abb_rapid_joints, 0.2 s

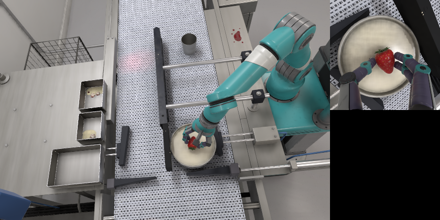R joints -33 21 95 -18 47 54, 468 252 74, 38 17 -91, 82 -52 24, 30, tips 0 -22 122, 10 22 123, -10 22 123. Torso joints 488. Camera 495 550 903, 7 -47 -88, -99 7 -11
MoveAbsJ [-33.4,20.7,95.1,-17.8,46.7,54.4], vmax, fine, tool0;
g_MoveTo 29.8;
Set_thumb [0.0,-22.3,122.2];
Set_index [9.7,22.2,123.3];
Set_middle [-9.7,21.6,123.3];
Set_torso [487.8];

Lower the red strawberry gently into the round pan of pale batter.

MoveAbsJ [-33.3,21.5,96.7,-17.0,43.9,55.3], vmax, fine, tool0;
g_MoveTo 25.9;
Set_thumb [0.0,-20.5,122.1];
Set_index [9.7,20.8,122.9];
Set_middle [-9.7,19.9,123.1];
